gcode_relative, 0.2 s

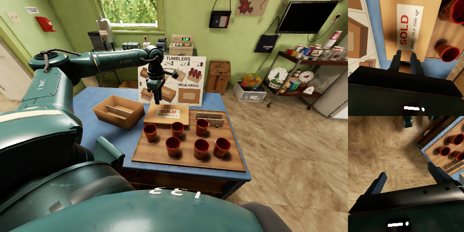R 360 -209 357, 0 0 -100, 0 100 0, 110. L 455 393 132, 0 0 -100, -94 -35 0, 26. Base. Head 35 42. Camera 98 48 470, 61 42 -67, 57 -82 0

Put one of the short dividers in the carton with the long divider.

T2 G91 G1 X24.4 Y-41.5 Z0.2 A-0.3 B-0.3 C1.7 S25.8
